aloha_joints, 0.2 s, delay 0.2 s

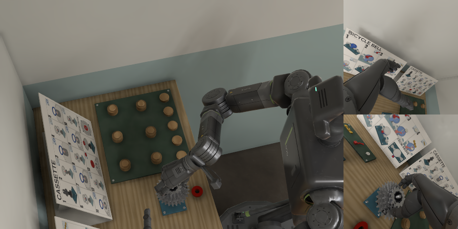R joints 50 16 -59 116 22 -98 38, 432 -16 135, 10 -13 -99, 89 45 3, 68, tips 15 6 125, 24 88 126, 6 88 125, -10 40 66, -21 39 59. L joints 54 36 -5 103 60 -90 95, 554 217 415, 34 -88 -34, -80 -46 39, 96, tips 15 12 123, 21 -106 124, 4 -106 125, -13 -107 122, -28 -104 102. Torso joints 366. Base. Camera 468 662 1703, -2 -52 -85, -100 2 1
[0.950, 0.620, -0.091, 1.801, 1.054, -1.570, 1.655, 1.00, 0.015, 0.012, 0.123, 0.021, -0.106, 0.124, 0.004, -0.106, 0.125, -0.013, -0.107, 0.122, -0.028, -0.104, 0.102, 0.865, 0.280, -1.026, 2.020, 0.387, -1.717, 0.660, 0.70, 0.015, 0.006, 0.125, 0.024, 0.088, 0.126, 0.006, 0.088, 0.125, -0.010, 0.040, 0.066, -0.021, 0.039, 0.059, 0.366, 0.000, 0.000, 0.000]

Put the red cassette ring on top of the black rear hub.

[0.944, 0.620, -0.090, 1.802, 1.054, -1.567, 1.654, 1.00, 0.015, 0.012, 0.123, 0.021, -0.106, 0.124, 0.004, -0.106, 0.125, -0.013, -0.107, 0.122, -0.028, -0.104, 0.102, 0.903, 0.271, -1.016, 2.025, 0.421, -1.750, 0.666, 0.71, 0.015, 0.005, 0.125, 0.024, 0.088, 0.126, 0.006, 0.088, 0.126, -0.010, 0.040, 0.066, -0.021, 0.039, 0.060, 0.368, 0.000, 0.000, 0.000]
